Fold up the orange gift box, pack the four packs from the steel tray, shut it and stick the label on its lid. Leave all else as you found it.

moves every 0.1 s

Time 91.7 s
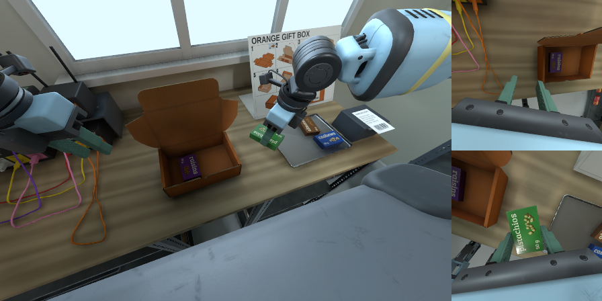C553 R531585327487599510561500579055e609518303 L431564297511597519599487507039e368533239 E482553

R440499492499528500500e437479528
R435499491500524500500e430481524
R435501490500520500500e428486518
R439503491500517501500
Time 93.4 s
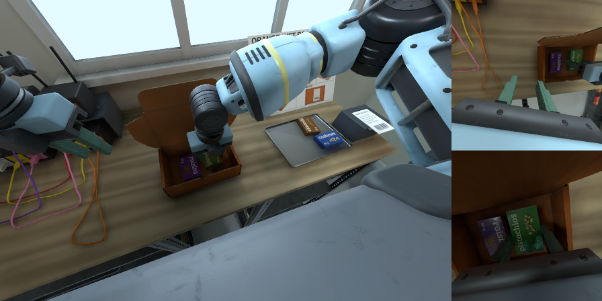C553 R487602321495599516594500535055e560518319 L431564297511597519599487507039e368533239 E482553

R500517500
R500511500
R500505500
hold
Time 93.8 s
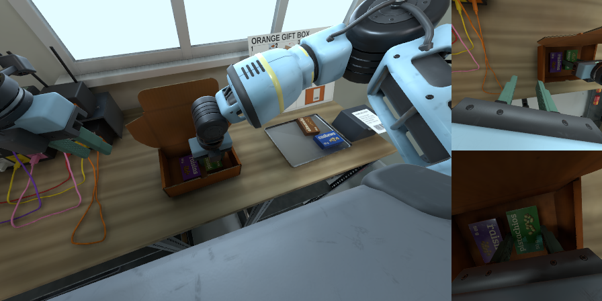C553 R487609322494599516594500535055e559521319 L431564297511597519599487507039e368533239 E482553

hold
R500500500
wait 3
R500500500500500500511
hold
hold
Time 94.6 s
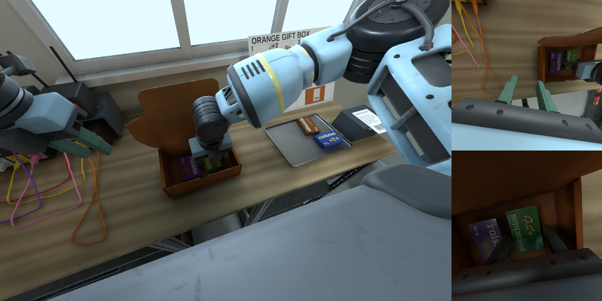C553 R487609322494599516594500535066e559521319 L431564297511597519599487507039e368533239 E482553

hold
R500492499
R502471496
R506453494
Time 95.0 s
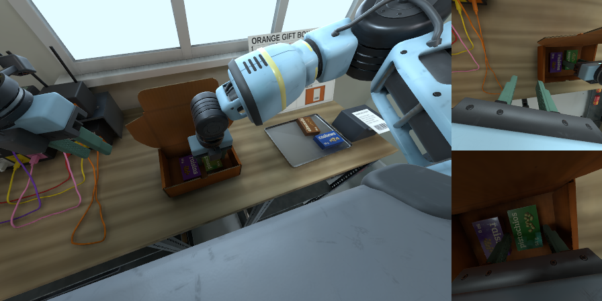C553 R487604321494599516594500535066e560518319 L431564297511597519599487507039e368533239 E482553

R514448494e523471490
R527457497500501500500e534475489
R546476502500502500500e551487489
R562492507499503500500e564499487
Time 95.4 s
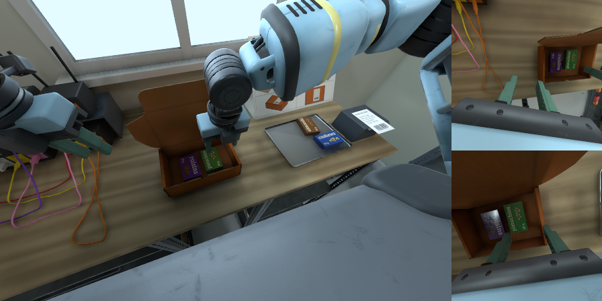C553 R496586320494598517594500534066e576509314 L431564297512597519599487507039e369533239 E482553

R567499510499503500500e568508483
R567501514500502500500
R565503519500502499500e565528477
R563504525500503499500e557530474
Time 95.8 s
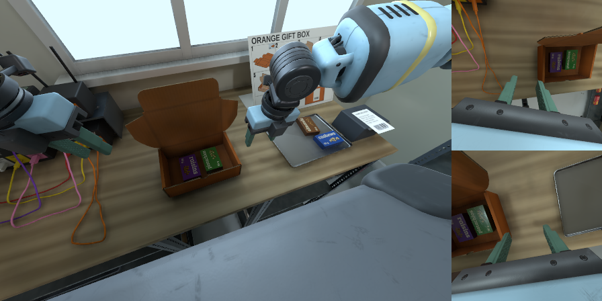C553 R527586325494599516595501530066e605516305 L431564297511597519599487507039e368533239 E482553

R561505532500504499500e548524472
R558506537501504499500
R556506540501504500500
R555507541500504500500
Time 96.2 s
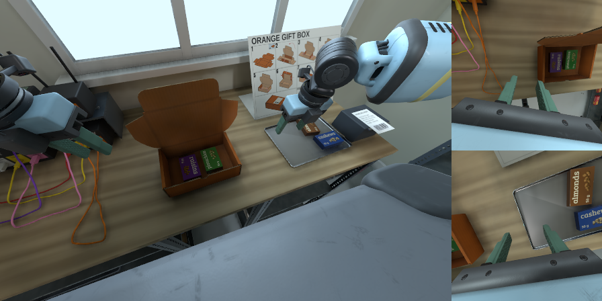C553 R553589340495599516597501525066e623526294 L431564297511597519599487507039e368533239 E482553

R554506542500504499500e514509486
R555507542500504499500
R554506542501504499500
R546505535501503500500
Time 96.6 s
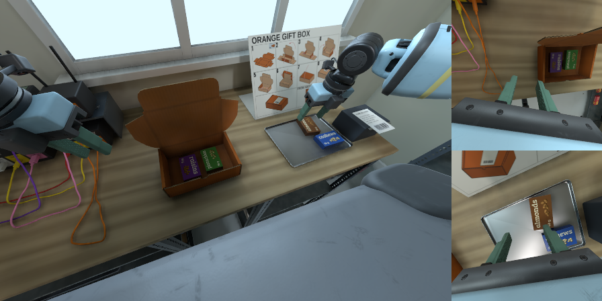C553 R574591355496599516598501520066e628530289 L431564297511597519599487507039e368533239 E482553

R525503520
hold
hold
hold
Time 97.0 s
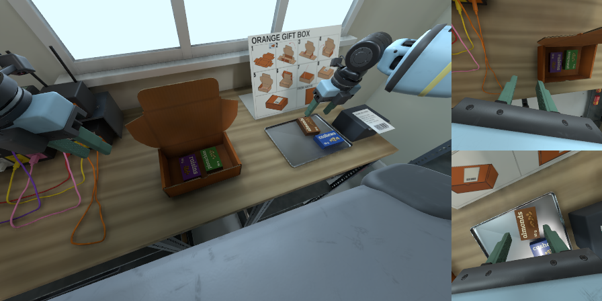C553 R584592362496599517598501518066e628531289 L431564297511597519599487507039e368533239 E482553

hold
R500516501500502499506
R500531502500503500500
R500533501500503500500
